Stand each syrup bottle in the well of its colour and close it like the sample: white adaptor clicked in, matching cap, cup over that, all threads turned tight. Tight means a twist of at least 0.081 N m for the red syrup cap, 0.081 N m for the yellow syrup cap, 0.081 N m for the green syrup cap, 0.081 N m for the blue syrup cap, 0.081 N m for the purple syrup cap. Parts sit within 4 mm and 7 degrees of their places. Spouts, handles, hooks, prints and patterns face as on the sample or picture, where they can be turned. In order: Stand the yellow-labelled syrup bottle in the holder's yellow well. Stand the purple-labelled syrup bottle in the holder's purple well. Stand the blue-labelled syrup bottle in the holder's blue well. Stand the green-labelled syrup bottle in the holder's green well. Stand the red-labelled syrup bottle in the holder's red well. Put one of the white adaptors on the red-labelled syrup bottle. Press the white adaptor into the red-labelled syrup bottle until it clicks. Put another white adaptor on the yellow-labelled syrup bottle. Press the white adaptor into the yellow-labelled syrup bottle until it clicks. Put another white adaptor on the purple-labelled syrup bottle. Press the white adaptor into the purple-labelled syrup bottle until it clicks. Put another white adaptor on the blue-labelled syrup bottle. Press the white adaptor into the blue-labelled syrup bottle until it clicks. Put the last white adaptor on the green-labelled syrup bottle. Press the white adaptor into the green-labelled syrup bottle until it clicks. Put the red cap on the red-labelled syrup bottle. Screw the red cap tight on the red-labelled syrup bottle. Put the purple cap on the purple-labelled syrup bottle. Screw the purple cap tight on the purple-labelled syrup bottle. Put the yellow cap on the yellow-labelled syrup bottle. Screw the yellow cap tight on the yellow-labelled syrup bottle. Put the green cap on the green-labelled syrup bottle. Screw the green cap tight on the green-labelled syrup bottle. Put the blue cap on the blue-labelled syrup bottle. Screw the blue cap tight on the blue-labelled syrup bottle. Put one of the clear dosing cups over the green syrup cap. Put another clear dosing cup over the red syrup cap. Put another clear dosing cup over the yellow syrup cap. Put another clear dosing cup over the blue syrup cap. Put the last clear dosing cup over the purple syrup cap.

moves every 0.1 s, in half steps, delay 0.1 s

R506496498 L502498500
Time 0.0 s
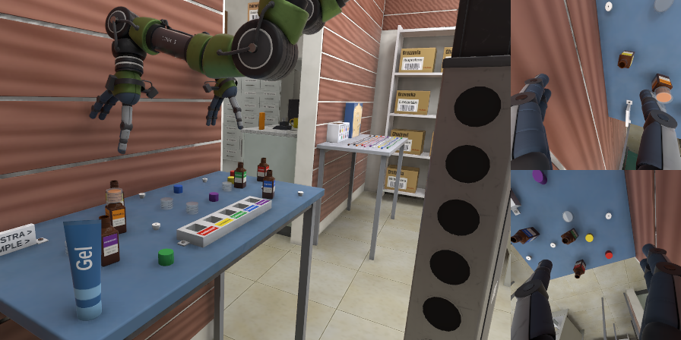C512 R476523541500600500427500568126t500425646i512574647m488574647e537439518 L414522454456588519563545436126t500575645i512426647m488426647e505479417

B495500500
B481499500
B466498501
B458497501
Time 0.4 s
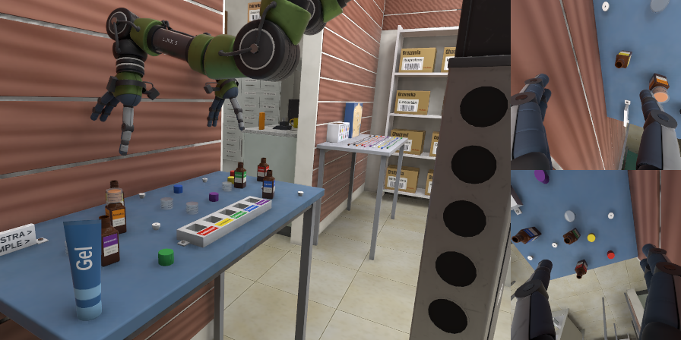C512 R478524539501600499427501568126t500425646i512574647m488574647e539439516 L416523452457588518563544436126t500575645i512426647m488426647e507479415

B462498501
B475499500
hold
hold
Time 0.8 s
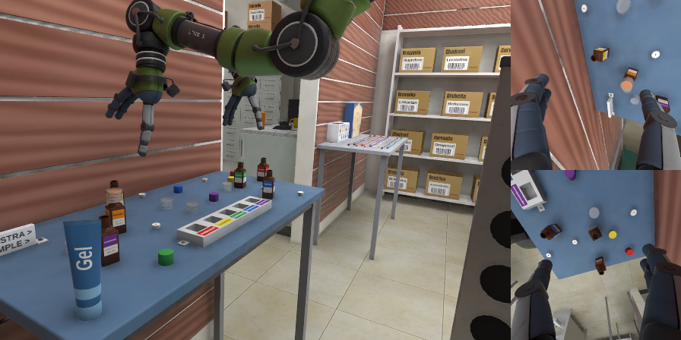C512 R492521527500600501427499568126t500425646i512574647m488574647e551439506 L431520439455587519562546437126t500575645i512426647m488426647e519479405

L485510515
hold
hold
hold
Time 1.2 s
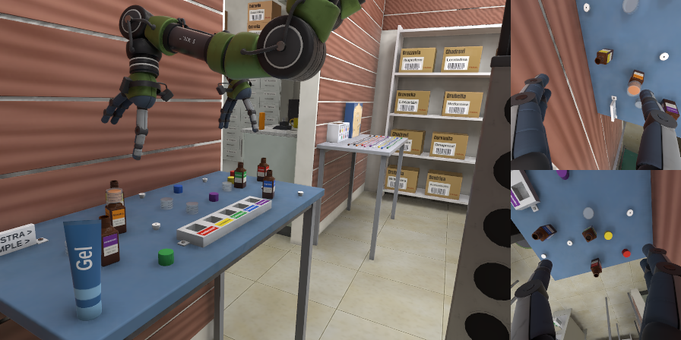C512 R487524531501600499427501568126t500425646i512574647m488574647e550438507 L426523444457588518563544436126t500575645i512426647m488426647e518479406

hold
hold
hold
hold
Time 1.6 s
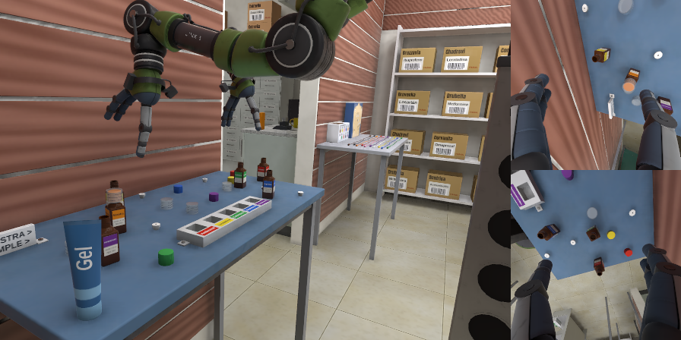C512 R490522528500600500427500568126t500425646i512574647m488574647e551439506 L429521441456588519563545437126t500575645i512426647m488426647e519479405

hold
hold
R508494497500462502500t500503500i500497500m500497500 L504498498500508498500t500497500i500504500m500504500
R508494497500422502500t500512500i500489500m500489500e463440491 L502500500498516498500t500488500i500512500m500512500
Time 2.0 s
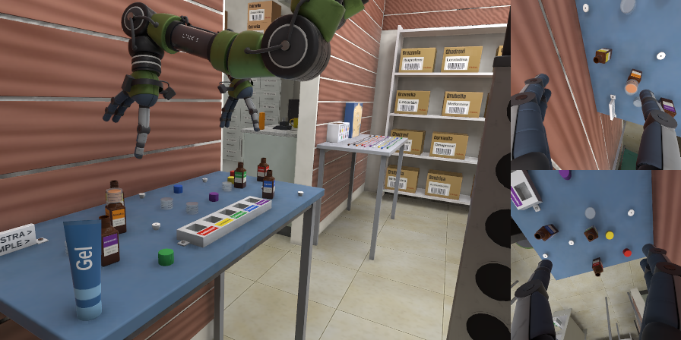C512 R489523529501600500427501568126t500425646i512574647m488574647e550439506 L427522442456588518563545436126t500575645i512426647m488426647e519479406

R506494496500392500500i500488500m500488500e468462477 L496504502498528494500t500488500i500512500m500512500
R506496498500384498500t500511499i500489499m500489499 L492506505496534494500t500489500i500511500m500511500
R506498496500384498500t500510499i500490499m500490499 L490508505497538492500t500489500i500511500m500511500
R508498499502384500500t500511500i500489500m500489500 L491508507494540494500t500489500i500511500m500511500
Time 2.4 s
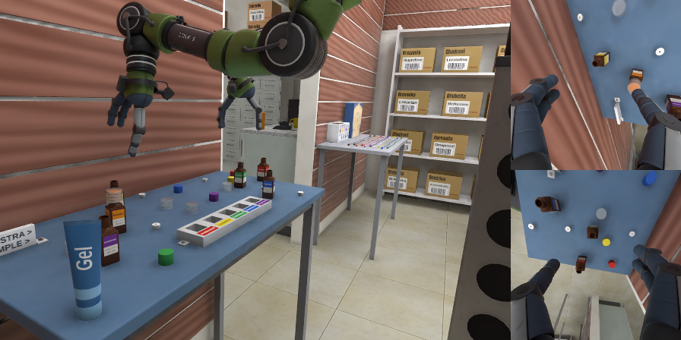C512 R489523529500600500402500522107t500437646i512561647m488561647e546434503 L427523442462589523555542428108t500563646i512439647m488439647e517478406

R510496497502384500500t500512500i500488500m500488500 L491508507494540494500t500489500i500511500m500511500
R510496497502384500500t500513500i500487500m500487500 L491508509494540494500t500489500i500511500m500511500
R506496498502384500500t500512500i500488500m500488500 L489512509492540493500t500489500i500511500m500511500
R508498501502390498500t500512500i500488500m500488500 L487514513492540493500t500489500i500511500m500511500
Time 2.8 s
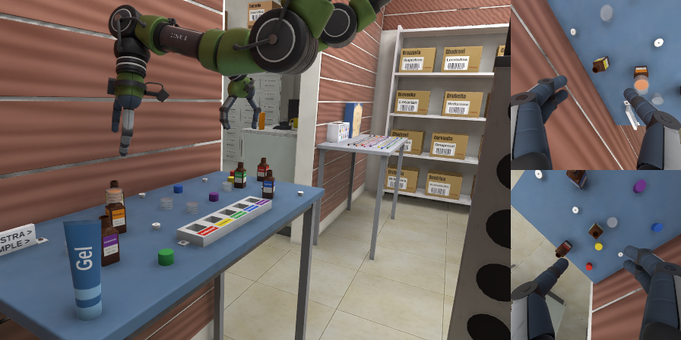C512 R489522529500600500415500447077t500452645i512546646m488546646e555451494 L425525444473592529536537414079t500549646i512453647m488453647e513477407

R519498508500418500500t500512500i500488500m500488500 L485516515492540493500t500489500i500511500m500511500
R539498517500450500500t500512500i500488500m500488500 L483518517492540495500t500489500i500512500m500512500
R564498531498470502500t500512500i500488500m500488500 L483518517492540495500t500488500i500512500m500512500
R587500543498478502500t500504500i500497500m500497500 L481520517492540497500t500488500i500512500m500512500
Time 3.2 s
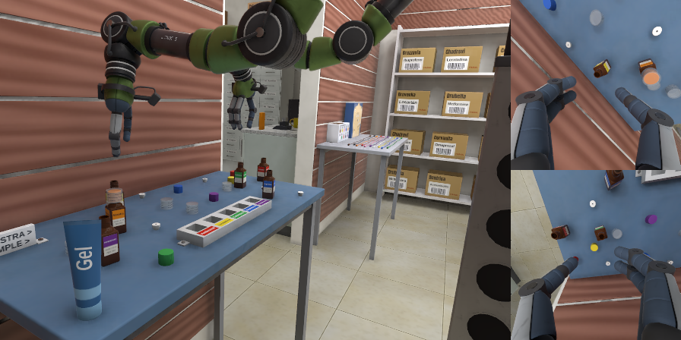C512 R493522531500600500448500415050t500466646i512533647m488533647e565462490 L422529447484594530515532406053t500536646i512466647m488466647e508474410

R606500552498478502500t500514497i500489498m500489498 L483522517492540497500t500487500i500513500m500513500
R616500559498478502500t500502500i500499500m500499500 L483522515492540497500t500495499i500504499m500504499
R622498561498478502500t500513497i500490498m500490498 L485524515492540497500t500485495i500512497m500512497
R622498561498478500500t500498501i500500501m500500501 L483524513492540497500t500496499i500503499m500503499
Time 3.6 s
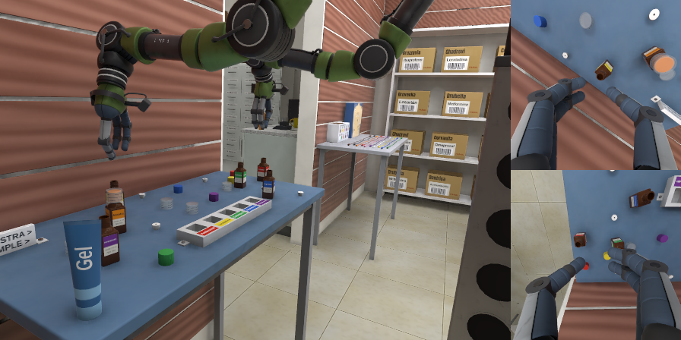C512 R510522540499600498460498408033t500476644i512525646m488525646e581473490 L418533450493596528492528404030t500524646i512477647m488477647e503470413

R624498562498478500500t500508498i500493499m500493499 L485524513490540499500t500486495i500511497m500511497
R622500561498476500500t500495502i500502501m500502501 L487524511490540499500t500503502i500499501m500499501
R622500561498476500500 L491522509490540501500t500494498i500505499m500505499
R624500562498476500500 L493522508492540501500t500507503i500496502m500496502
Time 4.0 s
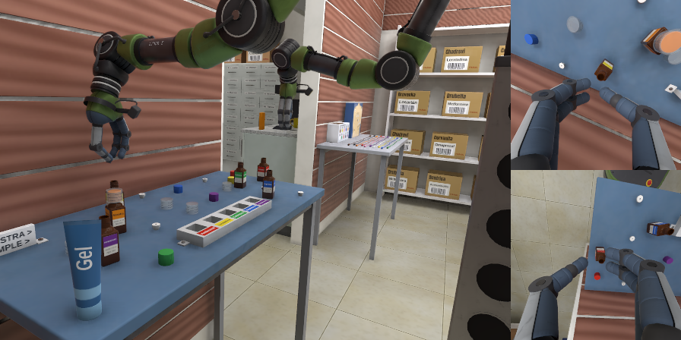C512 R531522550499600496473496404026t500479644i512522646m488522646e597480489 L416538451501597523470523407015t500515643i512484645m488484645e498466416

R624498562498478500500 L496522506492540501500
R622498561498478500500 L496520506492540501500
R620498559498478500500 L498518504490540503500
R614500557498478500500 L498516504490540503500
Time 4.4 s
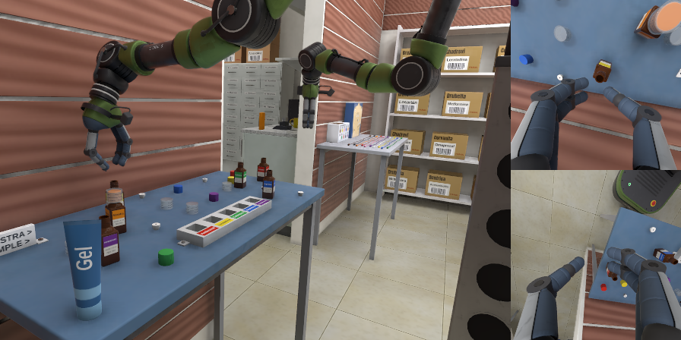C512 R549522560499600495485495401033t500475646i512524646m488524646e609483487 L415541453506598518451519415022t500520645i512481646m488481646e496464419

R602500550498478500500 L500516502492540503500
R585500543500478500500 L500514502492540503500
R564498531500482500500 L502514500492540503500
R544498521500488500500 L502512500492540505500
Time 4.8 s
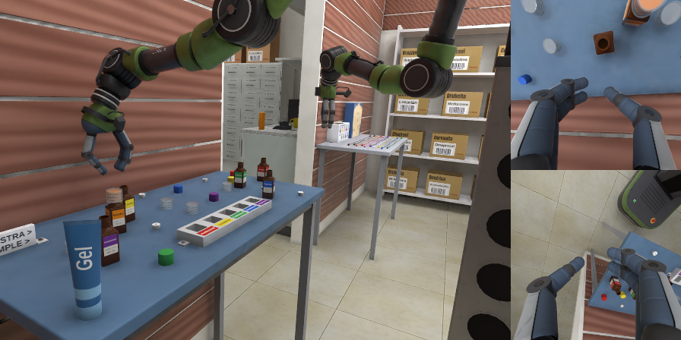C512 R569522570500600493500493400033t500475646i512524646m488524646e615484485 L414545453508599510429513430023t500521645i512481646m488481646e496463420

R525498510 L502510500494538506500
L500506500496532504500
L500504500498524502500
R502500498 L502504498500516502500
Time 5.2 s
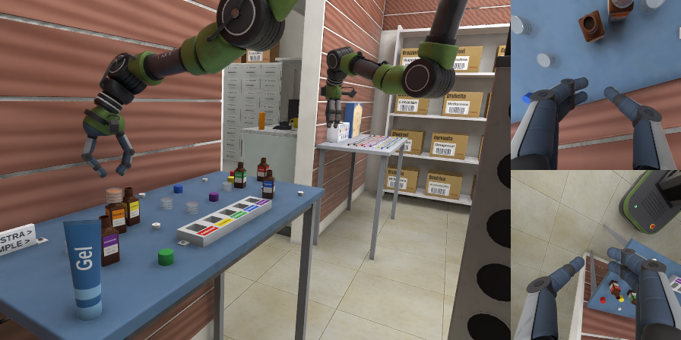C512 R573522572500600493504493400033t500475646i512524646m488524646e616484485 L414547453507600505416508447023t500521645i512481646m488481646e498465420

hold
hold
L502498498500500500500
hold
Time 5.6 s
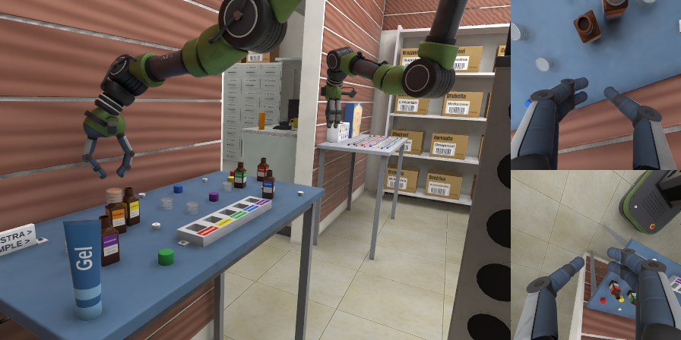C512 R573522572500600493504493400033t500475646i512524646m488524646e616484485 L414547453507600504413508452023t500521645i512481646m488481646e499466419

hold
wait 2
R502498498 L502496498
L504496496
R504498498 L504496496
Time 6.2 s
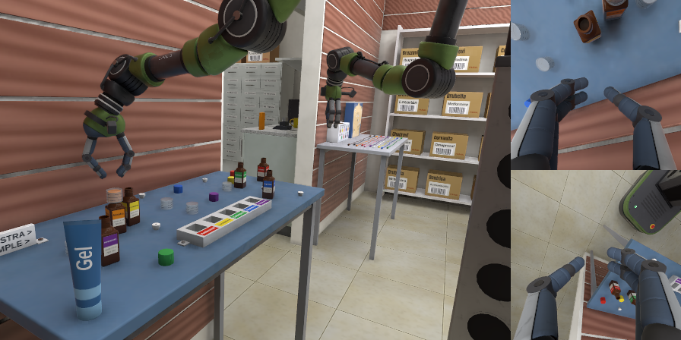C512 R573522572500600493504493400033t500475646i512524646m488524646e616484485 L414547453507600504413508451023t500521645i512481646m488481646e498466419

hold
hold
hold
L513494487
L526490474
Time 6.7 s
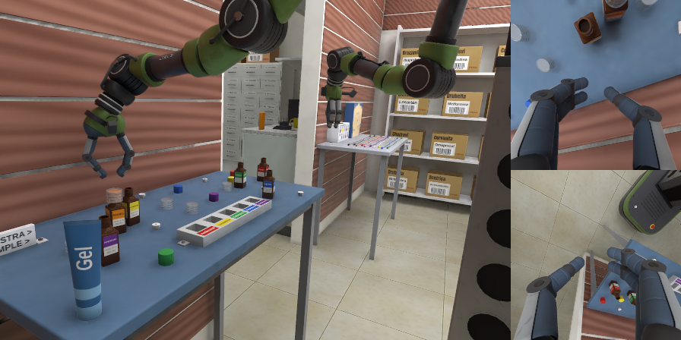C512 R573522572500600493504493400033t500475646i512524646m488524646e616484485 L414547453507600504413508451023t500521645i512481646m488481646e499466419

L548486453
L559484440
L563488437
L559494442
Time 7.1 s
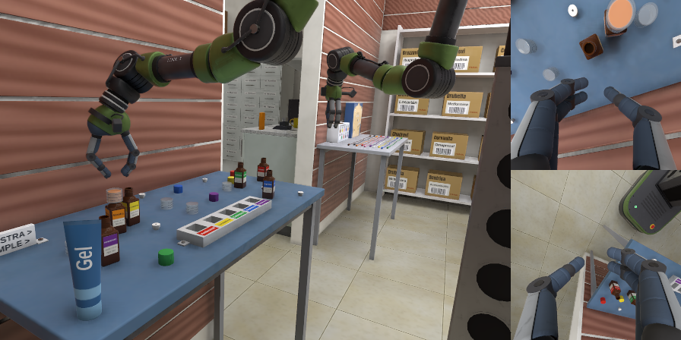C512 R573522572500600493504493400033t500475646i512524646m488524646e616484485 L420545447507600504413508451023t500521645i512481646m488481646e508473413

L541506457
L526516474
L511514489
hold
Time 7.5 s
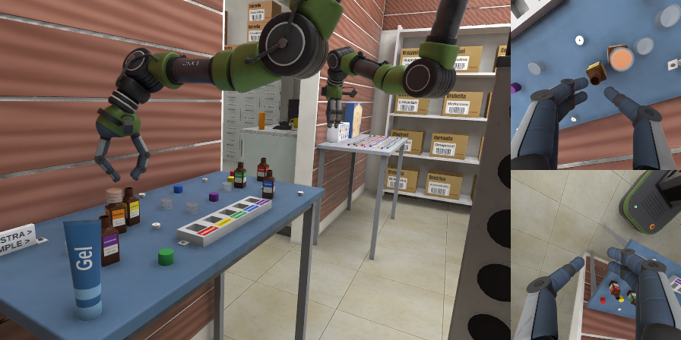C512 R573522572500600493504493400033t500475646i512524646m488524646e616484485 L428546438507600504413508451023t500521645i512481646m488481646e517478407

L502502498
hold
hold
R502498498 L502510500
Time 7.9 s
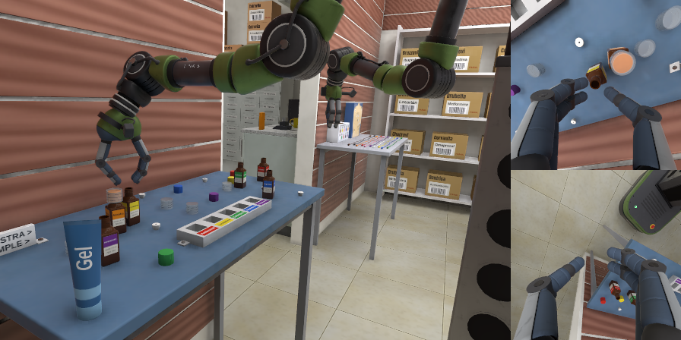C512 R573522572500600493504493400033t500475646i512524646m488524646e616484485 L429547438507600504413508451023t500521645i512481646m488481646e517478406

L502524500
L500532500
L500530498t500496500i500504500m500504500
L500522498i500505500m500505500
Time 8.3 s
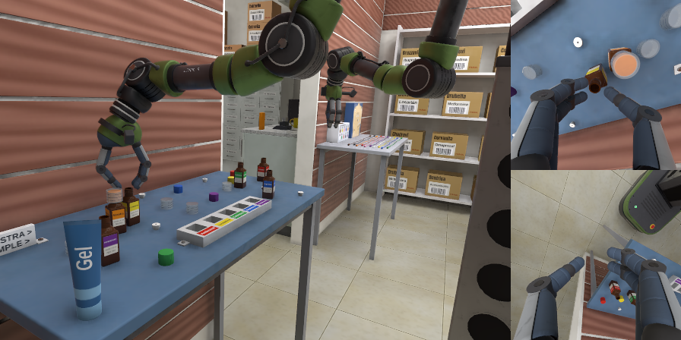C512 R573522572500600493504493400033t500475646i512524646m488524646e616484485 L429551438507600504413508451023t500521645i512481646m488481646e517478407

L502512498t500495500
Lt500495500i500505500m500505500
Lt500499500i500501500m500501500
Lt500492497i500507498m500507498
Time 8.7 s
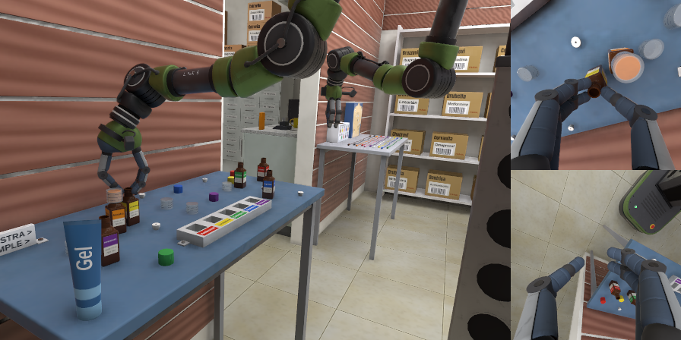C512 R573522572500600493504493400033t500475646i512524646m488524646e616484485 L429553438507600504413508451013t500515645i512486647m488486647e516478407

Lt500484493i500513495m500512495
Lt500480490i500515493m500515493
Lt500483491
L508486499t500483492i500516493
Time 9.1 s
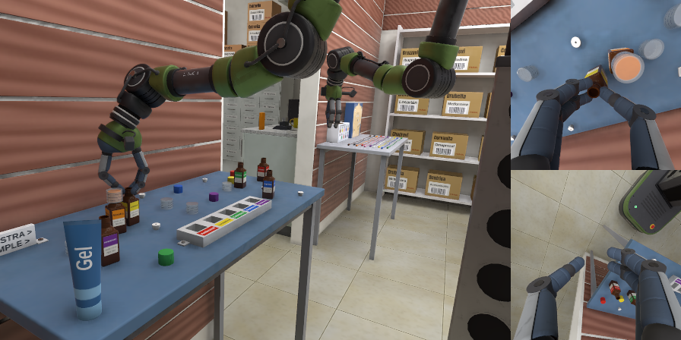C512 R573522572500600493504493400033t500475646i512524646m488524646e616484485 L429553438507600504413508451008t500513644i512487646m488489646e516478407

L516474497i500517493m500514494
L540466497t500482492i500518493m500515494
L567468495t500482491i500518492
L595470493
